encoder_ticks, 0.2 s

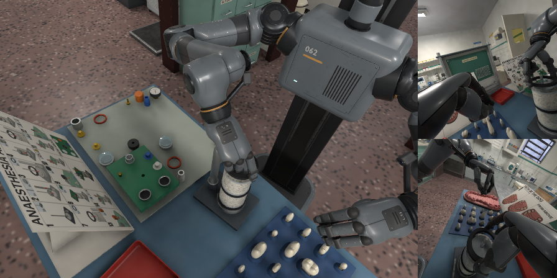R joints 59 55 -37 116 94 -75 12, 509 -33 212, -22 10 -97, 50 87 -2, 49, tips 17 3 124, 28 92 126, 6 45 63, -14 43 56. L joints 11 42 7 135 66 -67 22, 529 177 235, 23 -53 -82, -84 32 -44, 0, tips 16 -38 123, 24 -49 124, 6 -50 124, -13 -51 121. Torso joints 614. Base. Camera 849 101 723, -53 -35 -77, -62 78 7
2714,2677,1629,3369,3121,1192,2187,49,17,3,124,28,92,126,6,45,63,-14,43,56,2172,2531,2129,3589,2796,1281,2298,0,16,-38,123,24,-49,124,6,-50,124,-13,-51,121,614,0,0,2048

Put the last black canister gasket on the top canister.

2709,2675,1621,3374,3110,1195,2188,34,18,10,124,27,83,126,6,44,64,-13,43,56,2172,2531,2129,3589,2796,1281,2298,0,16,-41,122,24,-51,124,6,-50,123,-13,-52,121,614,0,0,2048
